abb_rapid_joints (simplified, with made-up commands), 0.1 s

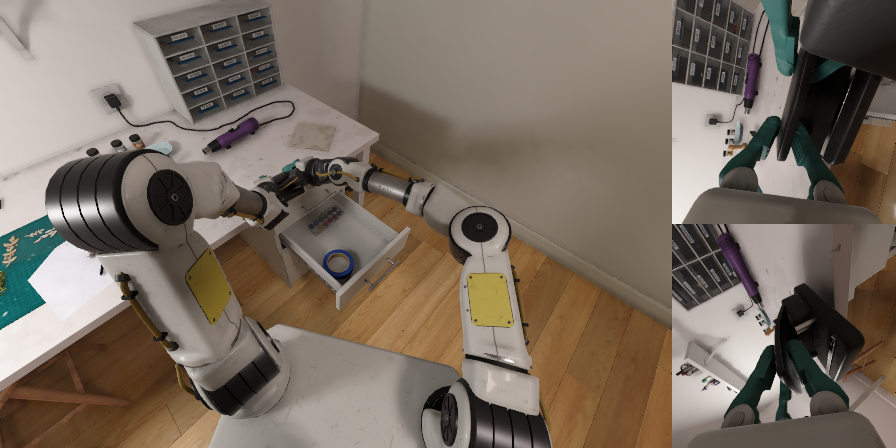R joints 2 75 72 71 140 -17 68, 540 276 440, 26 86 -44, -30 -36 -88, 8. L joints 55 16 45 137 35 -39 -111, 489 322 437, 78 44 -45, -30 -37 -88, 8. Torso joints 468. Camera 16 19 957, 59 14 -80, 23 -97 0
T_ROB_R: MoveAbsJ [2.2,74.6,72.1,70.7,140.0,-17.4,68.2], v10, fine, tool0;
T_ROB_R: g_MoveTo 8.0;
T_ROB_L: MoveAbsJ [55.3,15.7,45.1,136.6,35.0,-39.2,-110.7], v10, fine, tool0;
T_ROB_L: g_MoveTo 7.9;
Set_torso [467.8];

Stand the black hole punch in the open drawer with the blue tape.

T_ROB_R: MoveAbsJ [8.6,75.3,75.2,72.3,140.6,-23.1,65.2], v300, fine, tool0;
T_ROB_R: g_MoveTo 0.0;
T_ROB_L: MoveAbsJ [48.0,16.2,46.4,134.3,46.5,-39.6,-116.3], v300, fine, tool0;
T_ROB_L: g_MoveTo 0.0;
